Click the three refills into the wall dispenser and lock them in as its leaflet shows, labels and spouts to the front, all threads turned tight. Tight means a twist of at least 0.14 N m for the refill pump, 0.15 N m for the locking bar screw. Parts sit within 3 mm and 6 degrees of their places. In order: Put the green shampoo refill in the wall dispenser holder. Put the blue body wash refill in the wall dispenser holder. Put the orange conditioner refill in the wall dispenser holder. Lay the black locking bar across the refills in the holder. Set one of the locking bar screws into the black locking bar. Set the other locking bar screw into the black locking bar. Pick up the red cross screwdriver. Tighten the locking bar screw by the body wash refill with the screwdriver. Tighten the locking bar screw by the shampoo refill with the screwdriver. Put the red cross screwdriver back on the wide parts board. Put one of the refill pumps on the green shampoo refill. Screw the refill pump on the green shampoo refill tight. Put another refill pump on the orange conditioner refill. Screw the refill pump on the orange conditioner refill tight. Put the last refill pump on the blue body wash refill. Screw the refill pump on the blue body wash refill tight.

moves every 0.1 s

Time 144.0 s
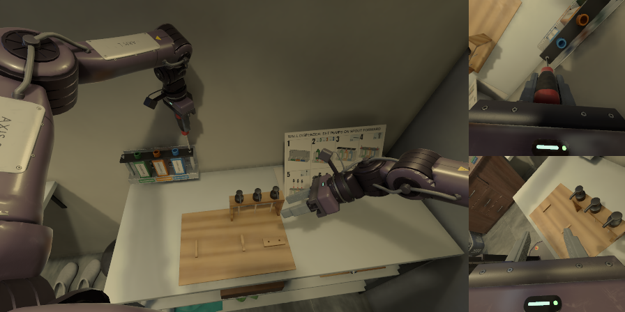C548 R532627320426567505541539583056e616542254 L455619393499600508440493579029e429533318 E516547

L500500497499554504500
L500498497500533502500
L500496497500507500500
L501495498500477498500
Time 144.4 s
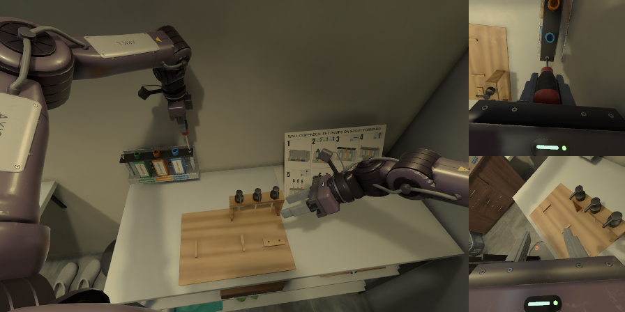C548 R532626319426567505541539583056e616542254 L454619393499600508485492598029e429531317 E516547

L502496498500453496500
L500499498500444495500
L500499498500442495500e505512504
L500499498500442496500
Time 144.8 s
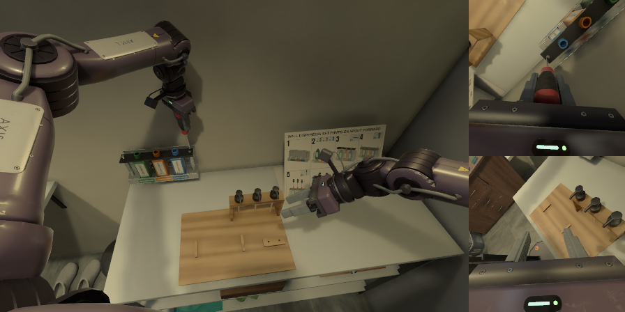C548 R532626319426567505541539583056e616542254 L455618393500600508419495558029e428535318 E516547

L500499498501442496500e507509504
L500500498501443496500e506504502
L500499498501447496500
L501501498501467497500
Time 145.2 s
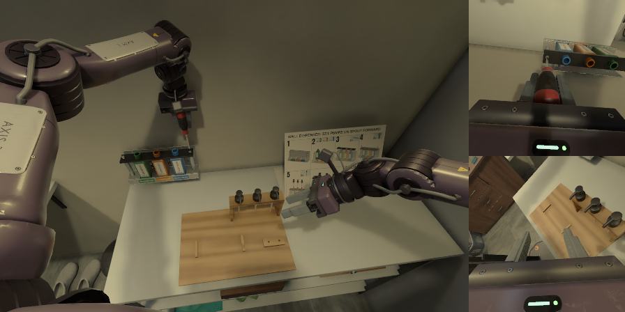C548 R532627319426567505541538583056e616542254 L455618393499600508403501477029e428538319 E516547

L500504497500488499500
hold
hold
L500501498500525501500
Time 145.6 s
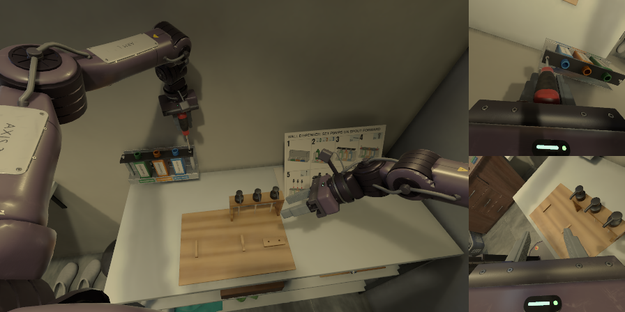C548 R532627320426567505541538583056e616542254 L455619394498600508406501466029e428539319 E516547

L500501497499550503500
L500500497499558504500e508492500
L500500497500558505500
L500500497500558504500
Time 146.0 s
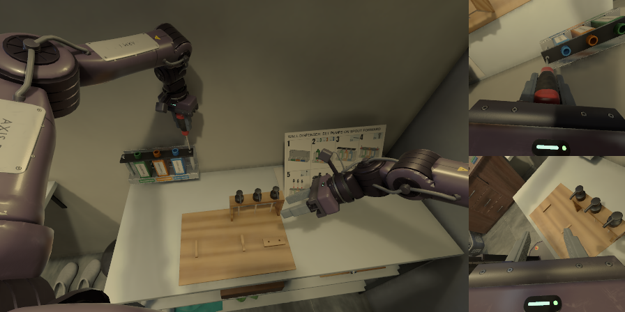C548 R532627320426567505541538583056e617542254 L455619393499600509411495545029e428535319 E516547

L499500498499558504500
L500500498499558505500
L500499498499554504500e508501502
L500497498499533502500
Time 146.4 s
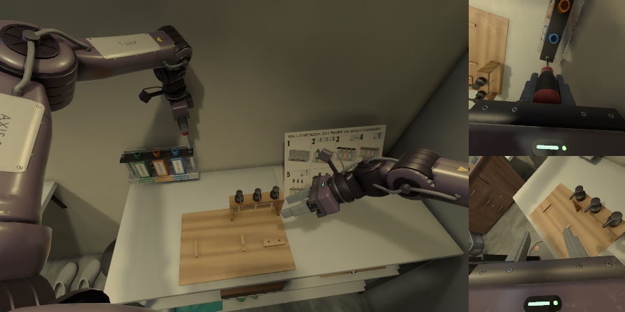C548 R532627320426567505541539583056e616542254 L454619393499600508477492597029e429532318 E516547

L500495497500507500500
L501495497501477498500
L501496497501454496500
L500499497500444495500e506510504
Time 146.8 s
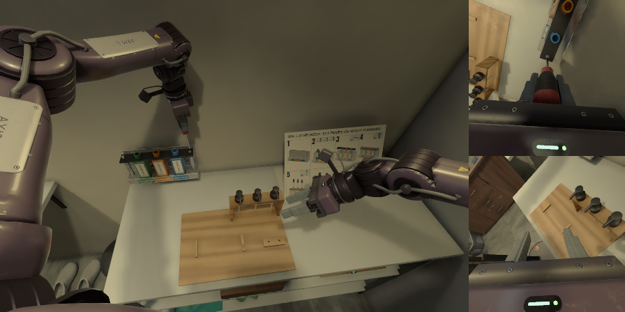C548 R532626319426567505541538583056e616542254 L455618393499600508452492587029e428534318 E516547

L500500498500442495500
L501499499501442496500
L500500498500442496500e507508503
L500499498500443495500
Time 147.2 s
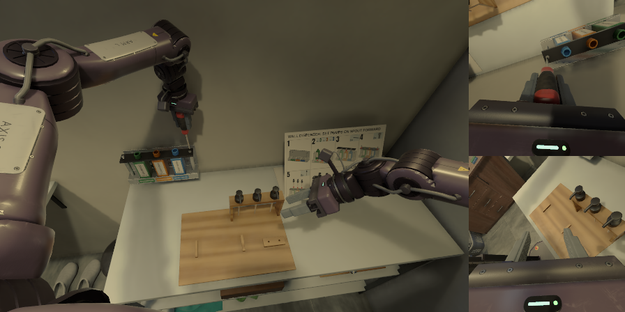C548 R532627319426567505541539583056e616542254 L455618393499600508402498517029e428537319 E516547

L501499498501447496500e508506503
L500502497501466498500
L500503498501493499500
L500502497500523501500
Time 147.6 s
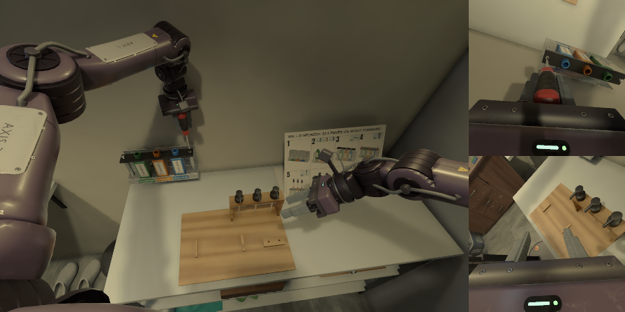C548 R532627319426567505541538583056e616542254 L455619393499600508405502469029e428538319 E516547

L500501497499547504500
L500500497499557505500
L500500497499558504500
L500500497499557504500
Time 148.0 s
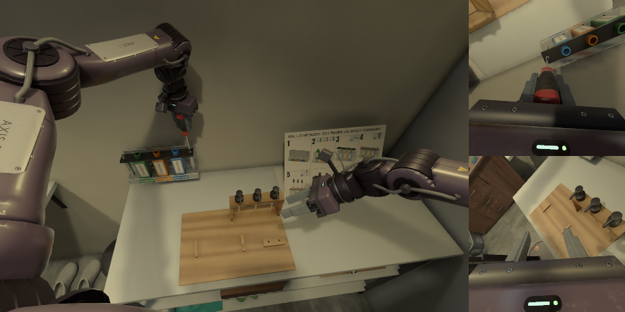C548 R532627320426567505541538583056e616542254 L455619393499600508411495546029e428536319 E516547

L500500497499557504500e510491500
L499500498499558504500
L500499498499554504500e507497500
L500497497500533503500
